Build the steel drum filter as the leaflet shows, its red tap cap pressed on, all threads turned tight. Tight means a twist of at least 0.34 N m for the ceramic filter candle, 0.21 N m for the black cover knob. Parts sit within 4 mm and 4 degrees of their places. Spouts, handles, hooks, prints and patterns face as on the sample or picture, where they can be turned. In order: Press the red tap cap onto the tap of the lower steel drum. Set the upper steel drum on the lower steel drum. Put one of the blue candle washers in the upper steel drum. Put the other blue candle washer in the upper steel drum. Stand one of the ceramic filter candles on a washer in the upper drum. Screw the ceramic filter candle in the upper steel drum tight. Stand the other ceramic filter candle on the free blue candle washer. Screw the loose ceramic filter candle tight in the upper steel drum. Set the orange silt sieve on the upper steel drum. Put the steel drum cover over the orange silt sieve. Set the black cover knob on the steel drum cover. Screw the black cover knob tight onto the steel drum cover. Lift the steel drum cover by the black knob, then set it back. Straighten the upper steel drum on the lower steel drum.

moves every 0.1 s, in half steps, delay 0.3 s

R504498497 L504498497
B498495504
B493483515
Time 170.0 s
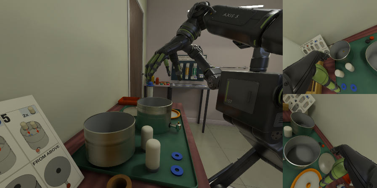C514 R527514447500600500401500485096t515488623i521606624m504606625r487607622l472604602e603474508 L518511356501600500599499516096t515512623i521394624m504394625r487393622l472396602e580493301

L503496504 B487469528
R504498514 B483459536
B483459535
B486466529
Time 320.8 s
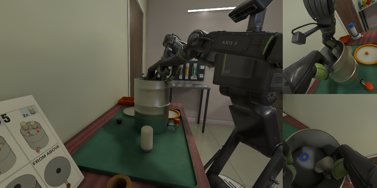C514 R516526427499600499410499544027t513517624i516574625m507544571r490540563l478539557e550458492 L528520396484597520561526425000t516458623i517446625m506455562r490457556l478458551e594493309

R504496502500522500500t504514498i502487498m500500497r500500497l500500498
Rt504513498i502488498m500500497l500500498
Rt503512498i501489498m500500497r500501497l500501498
Rt502510499i500490499r500501498
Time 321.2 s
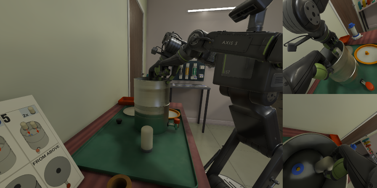C514 R516526426499600500443499582027t514517624i515574625m507544568r490540560l479540555e547458477 L528520396484597520561526425000t516458623i517446625m506455562r490457556l478458551e594493309

Rt501505500i500496500m500500499r500501500
R500498500500498500500t500499500i501500500m500500502r500499502l500499501
Rt500498500i501503500
R502498502500496500500t500496500i500504500
R502498502500478500500t500493500i500508500m500500503r500500502l500500502
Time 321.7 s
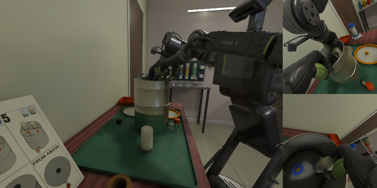C514 R516526426499600500444499583028t515516624i515575626m507544564r490541557l478541552e547458477 L528520396484597520561526425000t516458623i517446625m506455562r490457556l478458551e595493309

R502498502500452500500t500495500m500500505r500501504l500500503
R502498502500426500500t500498500m500500506
R502498500500406500500i499501500r500501503l500500503e518498578
R502498500500396500500m500500503r500500502
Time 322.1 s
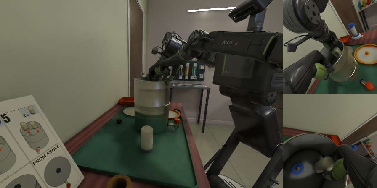C514 R516526426499600501437499578035t515512624i515580626m507544567r490540560l478540554e548457478 L528520396484597520561526425000t516458623i517446625m506455562r490457556l478458551e594493309

R502498502500394500500r500500502
R502498502500402500500r500500502l501500501e528526589
R502498500500418500500t500502500i500499500l501499502
R502498500500448502500t500505500i500491500
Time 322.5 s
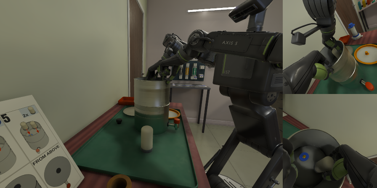C514 R516526426499600501403499524039t515510624i515584626m507544573r490541564l478540557e551458494 L528520396484597520561526425000t516458623i517446625m506455562r490457556l478458551e594493309

hold
Rt500504500i500495500
R502498498500504498500t500503500i500497500
R502498498498524498500t500503500i500499500
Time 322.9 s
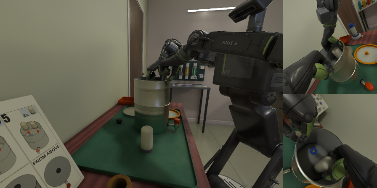C514 R515526427498600501406499466036t515512624i515582626m507544574r490540566l479539559e556463509 L528520396484597520561526425000t516458623i517446625m506455562r490457556l478458551e595493309

R502498498498550500500t501500500i500497500e485482460
R502500498500574500500t501507499i501491498m500500499r500500499l500500499
R502498500502594500500t502513498i502485497m500500497r500500497l501500497
R504498498500604500500t503517497i502483496e471478401
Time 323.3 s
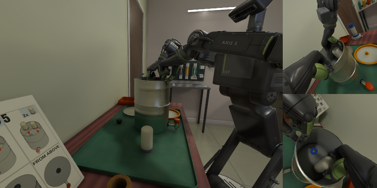C514 R515526427499600500404499472030t514515624i515576626m507544574r490541566l479539560e556463508 L528520396484597520561526425000t516458623i517446625m506455562r490457556l478458551e594493309

R504498498500606500500i502485497m500500497r500500497l501501497
R502498498502598500500m500500497r500500497l501500497
R502498500502584500500t503514498i501486497m500500497
R504496500500556502500i501487498m500500497r500500497l500500498
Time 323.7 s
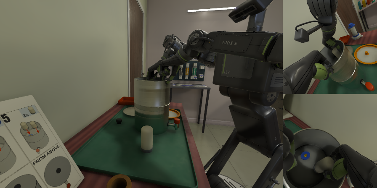C514 R516526427499600500406499535028t514516624i515574625m507544571r490540563l479539557e550458492 L528520396484597520561526425000t516458623i517446625m506455562r490457556l478458551e594493309

R502496500500524500500t504513499m500500497r500500497l500500498
Rt504512499i501488498m500500497e502494492
R502498502500500500500t504510499i501489498m500500497r499501498l500501498
Rt503509499i501491499
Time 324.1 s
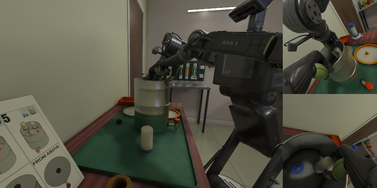C514 R516526426498600500442499581028t514516624i515574625m507544568r491540560l480539554e547459478 L528520395484597520561526425000t516458623i517446625m506455562r490457556l478458551e594493309

Rt502507499i501493499m500501498
Rt500503500i500497500m500501500
R502498500500498500500t500499500i499500500m500500501r501499501l500499501
R502498500t500498500i500502500
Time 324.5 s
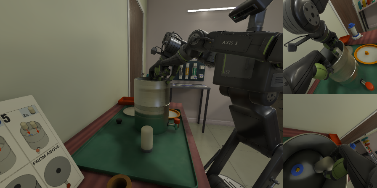C514 R516526426499600500444499583028t515516624i515574626m507544564r490541557l479540552e547458477 L528520396484597520561526425000t516458623i517446625m506455562r490457556l478458551e595493309

R502498500500496500500t500496500i500504500
R502498500500478500500t500493500i500509500m500499504r500500502l500500502
R502498502500452500500t500496500i500508500m500500506r499500503l501499502
R502498502500426500500i500504500m500500506r499499504l500500505
R500498502500406500500m500500505r500500502e518500580
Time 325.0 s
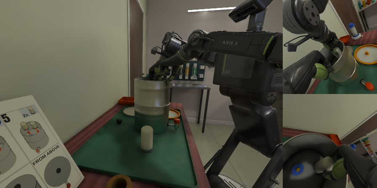C514 R516526426499600501442499582032t515513624i515577626m507544565r491540558l479539553e547458477 L528520396484597520561526425000t516458623i517446625m506455562r490457556l478458551e595493309

R502498502500396500500m499500504r500500502
R502498502500394500500t500501500r500500502l500500502e528516597
R502498500500404500500
R502498500500418500500t500502500r500501503
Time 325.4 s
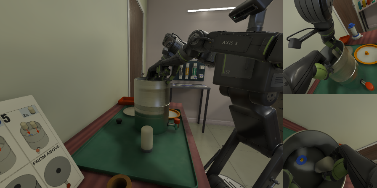C514 R516526426499600501410499543039t515509624i515584626m507544571r490539562l478539557e550458489 L528520396484597520561526425000t516458623i517446625m506455562r490457556l478458551e594493309

R502498500500446500500t500504500i500491500r500501502l501500501
Rt500504500
Rt500504500i500496500
R502498498498504500500t500504500i500498499
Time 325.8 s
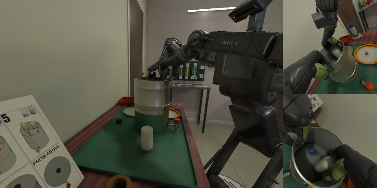C514 R516526426499600501404499473038t515510624i515584626m506544574r490540565l478539559e555462507 L528520396484597520561526425000t516458623i517447625m506455562r490457556l478458551e595493309

R502498500498524500500t500504500
R502498500500550500500t500504500e483482458
R502498500500574500500t501503500i501495500
R502498498500594500500t502509499i501488499m501500497r500500498l500500498e472474411
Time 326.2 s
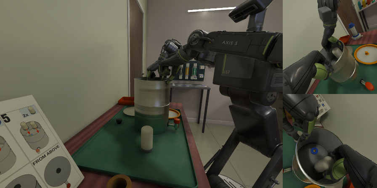C514 R515526426499600501406499465030t515515624i515577626m506544574r490540566l479539560e556463509 L528520396484597520561526425000t516458623i517447625m506455562r490457556l478458551e594493309

R502498498500604500500t504516497i502483497r500500497
R502498498502608502500t504517497m500500497l501500497
R502498498502598500500m500500497r500500497e480496408
R502498498500584500500t504514498i501487498m500500497r500500497l501501497
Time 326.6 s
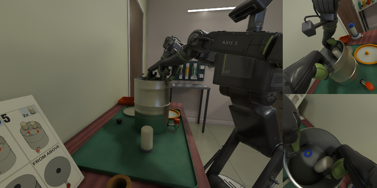C514 R516526427499600500401499516028t513516624i515575625m506544573r490540566l479539559e552459497 L528520396484597520561526425000t516458623i517447625m506455562r490457556l478458551e594493309

R502498500500556500500t504512498i500488498m500500497
R502498500500524500500t504511499i500490499m500500497r500500497l500500498
R502498500500506500500t504510499i501491499m500500497l500500498
Rt503508499i501492499m500500497r500501497l500500498
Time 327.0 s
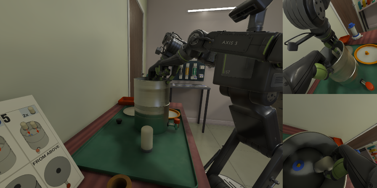C514 R516526426499600500435499576027t513517624i516574625m506544569r490540562l479539556e547458479 L528520396484597520561526425000t516458623i517447625m506455562r490457556l478458551e594493309

Rt503506499i501494499
Rt501503500i500497500m500501500r499500500
R500498500500498500500t500499500i500501500m500500502r500499502l500500501
Rt500498500i500502500
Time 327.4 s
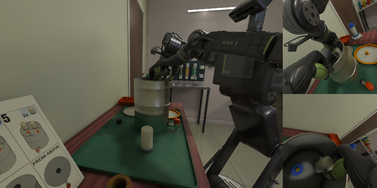C514 R516526426499600501444499583027t514516624i515574626m506544565r491541558l479540553e547458477 L528520396484597520561526425000t516458623i517447625m506455562r490457556l478458551e594493309

R502498502500496500500t500496500i500504500
R502498502500478500500t501492500i500510500m500500503r500500502l500500502
R502498502500452500500t501494500i500508500m500500505l500500503
R502498502500426500500t501498500i501504500m500500506r500500502l500500503e513492558
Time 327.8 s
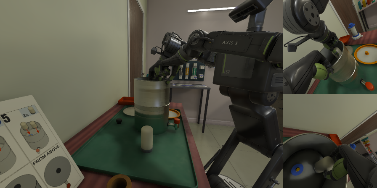C514 R516526426499600501443499582031t514514624i515576626m506544566r491540560l479540554e547458477 L528520396484597520561526425000t516458623i517447625m506455562r490457556l478458551e595493309

R502498502500406500500r500500502l500500503
R502498500500396500500i500499500m500500503r500500502
R502498500500394500500r500500502e526520597
R502498502500402500500r500500502l500500501
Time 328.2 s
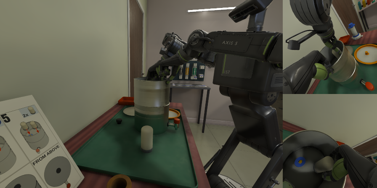C514 R516526426499600501414499551040t515509624i515584626m506544572r491540562l478540557e548457484 L528520396484597520561526425000t516458623i517447625m506455562r490457556l478458551e594493309

R502496502500418500500t500502500i500499500r499500503l501499502
R502498500498448500500t500505500i500491500l501499501
hold
R502498498500498500500t500504500i500495499
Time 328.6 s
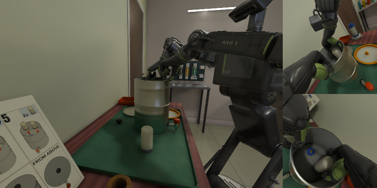C514 R516526427499600501402499480039t515510624i515584626m506544574r491540564l478540559e554461504 L528520396484597520561526425000t516458623i517447625m506455562r490457556l478458551e595493309

R502498498500504500500t500504500i500498499
R502498498500528500500i500499500e491486476
R504498500500560500500t500504500i500500501
R504498500500580500500i501495500r500501499
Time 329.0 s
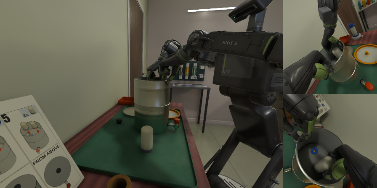C514 R515526427499600501406499465031t515514624i515577625m506544574r490540566l479539560e556464510 L528520396484597520561526425000t516458623i517447625m506455562r490457556l478458551e594493309

R502498498500588500500t501510499i501488498m500500497r500500497l500500498e474474417
R502498498500566502500t503515497i502482496l501500497
Ri501485497m500500497r500500497
R502498500502506500500t504516498i501484497m500500497r500500497l501501497
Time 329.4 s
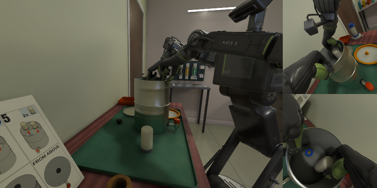C514 R516526427499600500400499509028t513516624i515576626m506544574r490540566l479539559e553461501 L528520396484597520561526425000t516458623i517447625m506455562r490457556l478458551e594493309

Rt504514498i501486497m500500497r500500497
R502496502500502500500t503512499i501488498m500500497r500500497l500500498
R502498500500528500500t503510499i502489499m500500497r500501497l500500498
R502498500500564500500t502509499i501491499m500500497l500500498
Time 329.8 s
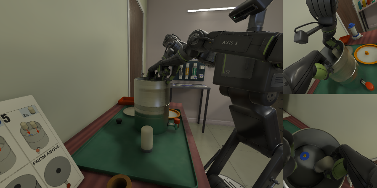C514 R516526426499600500404499529027t513517624i515574625m506544570r490540562l479540556e551458493 L528520396484597520561526425000t516458623i517447625m506455562r490457556l478458551e594493309

R502498498500584500500t502508499i501492499m500500497r500501498l500501498
R502498498500588500500t502507499i500494499r500501498e484506426
R502498498500564502500t503506499i500495499m500501499r500502499
R502498500500528502500t503505500i500496499m500501501r500501501l500500501
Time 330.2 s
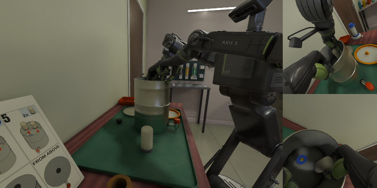C514 R516526427499600500418499557027t514516624i515574626m506544566r490540559l479540553e549458487 L528520396484597520561526425000t516458623i517446625m506455562r490457556l478458551e595493309

R502498502500508500500m500500502r500500502
Rt503508500i501492499
Rt502511499i501490499m500499500r500501500
R502498500500498500500t501505500i500496500m500500499r500500499
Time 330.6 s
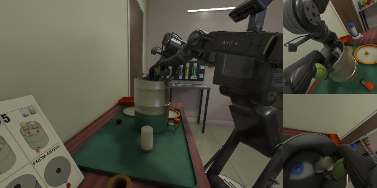C514 R516526426499600500443499582029t514516624i515575625m506545565r490542558l478540553e547459477 L528520395484597520561526425000t516458623i517447625m506455562r490457556l478458551e594493309

Rt500499500i500501500
R500498502500498500500t500497500i500503500
R500498502500496500500t500495500i500505500
R502498500500478500500t501493500i500508500m500500503r500500502l500500502
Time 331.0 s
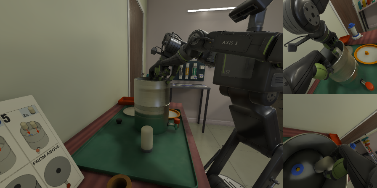C514 R516526426499600500443499582028t514516625i514575626m506544565r490542559l478540553e547459477 L528520396484597520561526425000t516458623i517447625m506455562r490457556l478458551e595493309

R502498500500452500500t501495500m500500506r500499504l501499504
R502498502500426500500t501498500m500500506r500500504e513492556 Lt504473486
R502498502500406500500i501501500m500500505r500500504l501499504
R502498502500396500500t501501500m500500503r500500502l500500502
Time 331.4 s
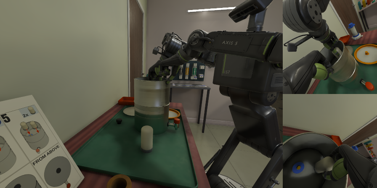C514 R516526426499600500434499575038t514510625i514582626m506544567r490541559l478540554e547459479 L528520396484597520561526425000t516458623i517447625m506455562r490457556l478458551e594493309

R502498502500394500500m500500502r500500502l500500502e526522597
R502498500500404502500r500500502
R502496500500418502500t500501500i500499500m500500501r500499502
R502498500500448500500t499500500i500498500e517514542
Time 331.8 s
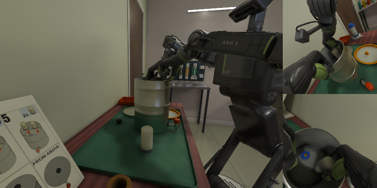C514 R516526426499600501401499514039t515509625i515584626m506544573r490541564l479539559e551459495 L528520396484597520561526425000t516458623i517447625m506455562r490457556l478458551e594493309

Rt500505500i500495500m500500499r499500500l500500499
Rt500506500m500500501l501500500
R502498498500504500500t500504500i500495500l501500500
R502498500500516500500t500503500i500495500m500500501r500500501l500500501
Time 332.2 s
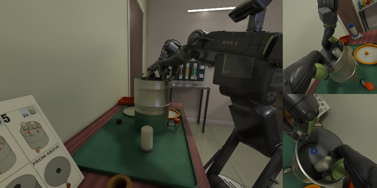C514 R516526427498600501406499465038t515510625i515583626m506544574r490540566l479539560e556463509 L528520396484597520561526425000t516459623i517447625m506455562r490457556l478458551e595493309

R502498500500534500500t500503500
R502498500500546500500t500504500i500499500
R502498498500548500500i500495499m500500499r500500499l500500499
R504498498500536502500t502510499i501488498m500500497r500500497l501500497
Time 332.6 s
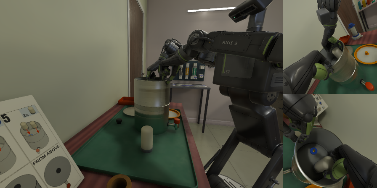C514 R515526427499600501404499473030t515515625i515577626m506544575r490540566l479539560e556463508 L528520396484597520561526425000t516459623i517447625m506455562r490457556l478458551e594493309

Rt503517497i501483496
Rt504517497m500500497r500500497l501501497
R502498500t504517497i501483497m500500497r500500497l501500497
R502498500500500500500t504514498i502486498m500500497l501500498
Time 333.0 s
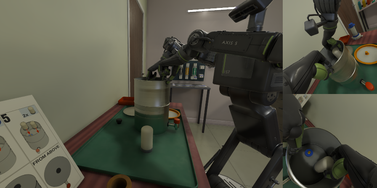C514 R516526426498600501400498502028t513516625i515575625m506544573r490540564l479539558e552461501 L528520396484597520561526425000t516459623i517447625m506455562r490457556l478458551e594493309

R502498500500520500500t503512498i501488498m500500497r500500497l500500498e495490480
R502498500500546500500t503510498i501489498m500500497l500500498
R502498498500560500500t503509499i501491499m500500497r500501497l500500498
R502498498500562500500t502508499i501492499m500500497r500501497l500501498
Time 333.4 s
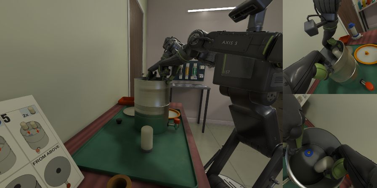C514 R516526427498600500400498503027t514517624i515574625m506544569r490540561l479540555e552461501 L528520396484597520561526425000t516459623i517447625m506455562r490457556l478458551e595493309

R502498498500546500500m500500497e489494454
Rm500501498r500501499l500501499
Rt503508499i501493499r500502499
hold
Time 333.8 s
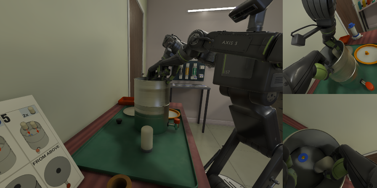C514 R516526426499600500410498543028t514516624i515574625m506544565r490541558l478540553e549459491 L528520396484597520561526425000t516459623i517447625m506455562r490457556l478458551e594493309

R502498500500502500500
R502498500500520500500t503510499i500492499
R502498500500546500500t503511499i500490498
R502498500500560500500m500500499l500501499
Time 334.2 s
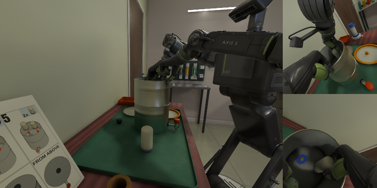C514 R516526426499600501412498547029t514516624i515574625m506545564r490543557l478541552e549458488 L528520396484597520561526425000t516459623i517447625m506455562r490457556l478458551e594493309

R502498500500562500500t503510499i501491499e491504450
R502498500500544500500i501492499
R502498500500520500500t503509499
Ri501492499
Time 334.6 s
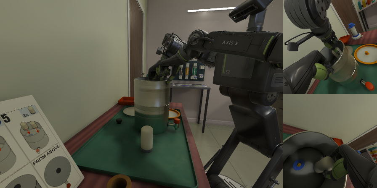C514 R516526426499600501432499574028t514516624i514574625m506545563r490543557l478542551e547459481 L528520396484597520561526425000t516459623i517447625m506455562r490457556l478458551e595493309

Rt502508499i501493499m500500501
Rt502507499i501494499l500499501
Rt501503500i500497500l500500501
R500498500500498500500t500499500i500501500m500500499l500501500
Rt500497500i500502500m500500499l500501499
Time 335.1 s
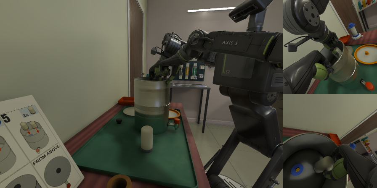C514 R516526426499600501444499583029t515516624i515574625m506545563r490543557l478542551e547459477 L528520396484597520561526425000t516459623i517447625m506455562r490457556l478458551e594493309

R500498502500496500500t500496500i500504500
R502498502500478500500t500493500i500509500m500499504r500498502l501498502
R502498502500452500500t500496500i500507500m500500506r500497504l500499503
R502498502500426500500m500500506r500498507l500499504e511496558
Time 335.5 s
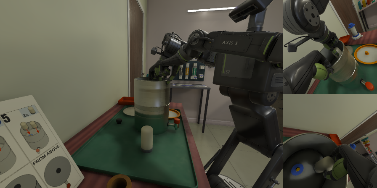C514 R516526426499600501443499582032t514514624i515576626m506545563r490543557l478542551e547459477 L528520396484597520561526425000t516459623i517447625m506455562r490457556l478458551e595493309

R502498502500406500500m500500506l501497504
R502498502500396500500t501501500m500499505r500500504l501498504e524506593
R502498500498394500500m500499504r500500502l501499504
R502498500500404500500r500500502
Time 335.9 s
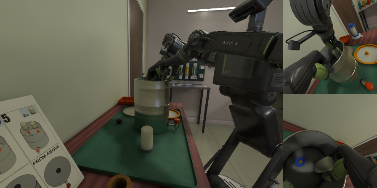C514 R516526426499600501414499551040t514509624i515584626m506544569r490540562l478541555e548458484 L528520396484597520561526425000t516459623i517447625m506455562r490457556l478458551e594493309

R502498502500418500500t500502500i500498500m500500501e526524569
R502498500500446500500t500505500i500496500
Ri500495500
Rt500504500i500495500
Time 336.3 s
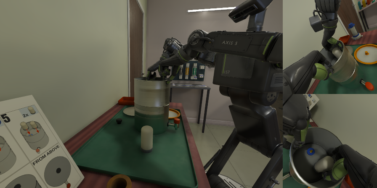C514 R516526426499600501402499480038t515510624i515584626m506543574r490540565l479539559e554462504 L528520396484597520561526425000t516459623i517447625m506455562r490457556l478458551e595493309

R502498498498504500500t500504500i500495500
R502498500498518500500i500496500
R502498500500534500500t500504500
R502498500500544500500i501494499
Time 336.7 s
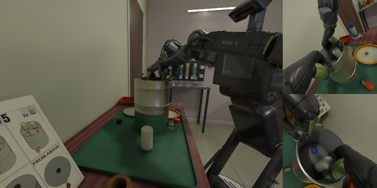C514 R516526426499600501406499465031t515515624i515578626m506543574r490540566l479539559e556463509 L528520396484597520561526425000t516459623i517447625m506455562r490457556l478458551e594493309

R502498500500548500500t501510499i501488498m500500497r500500497l500500498
R502498500500536502500t502517497i501483496l501500497e489484464
Ri501484497m500500497r500500497
R504496500502504500500t503518497i502483497m500500497r500500497l501501497
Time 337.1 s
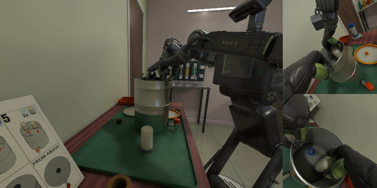C514 R516526427499600500401499490028t514516625i515576625m506543574r490540566l479539559e554462505 L528520396484597520561526425000t516459623i517447625m506455562r490457556l478458551e594493309

Rt503516497i502484497m500500497r500500497
R502496500500500500500t503514498i502485498m500500497r500500497l500500498
Rt503512498i501488498m500500497r500500497l500500498
R502498498500518500500t502511498i500489498m500500497l500500498
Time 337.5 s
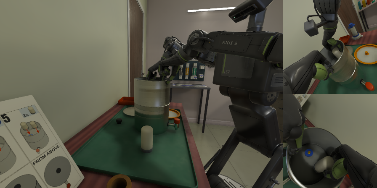C514 R516526427499600501400499502027t514517624i515575625m506544570r490540561l479540555e553460501 L528520396484597520561526425000t516459623i517447625m506455562r490457556l478458551e594493309

R502498498500546500500t502509499i500491499m500500497r500501498l500501498
R502498498500560500500t502508499i500493499m500500497
R502498498500562500500t502508499m500501498l500501499
R502498498500546500500t502507499i501494499r499502499
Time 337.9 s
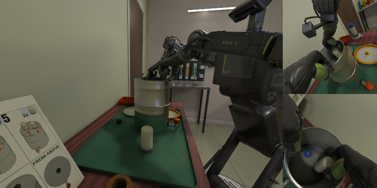C514 R516526427499600500401499512027t515517624i515574625m506544566r490540558l479540553e552460499 L528520396484597520561526425000t516459623i517447625m506455562r490457556l478458551e594493309

Ri501495499m500501501r499502500
Rm500500502l500500501
Rt503510499i501492499r500500501
R502498502500502500500t503514498i501488498m500500499r500500499
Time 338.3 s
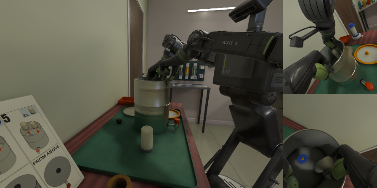C514 R516526426499600500412499547028t514516624i515575625m506544563r490542557l478541552e549459489 L528520396484597520561526425000t516459623i517447625m506455562r490457556l478458551e594493309

R502498502500520500500t503516498i501486498l500500499e497494480
R502498500500544500500l500501499
R502498500500560500500t502514498i501488498r500501499
R502498500500562500500t502512498i501490498
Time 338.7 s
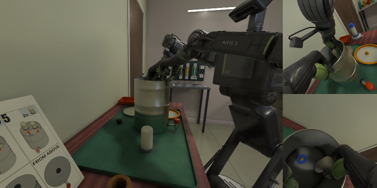C514 R516526426499600500413499549028t515517624i515575625m506544564r490542557l478541552e549459488 L528520396484597520561526425000t516459623i517447625m506455562r490457556l478458551e595493309

R502498500500546500500t502509499i500492499m500501499
Rt502507499i500494499
R502498502500504500500m500500501r500500501
Rt502506499i501495499m500499502r500499501l501499501
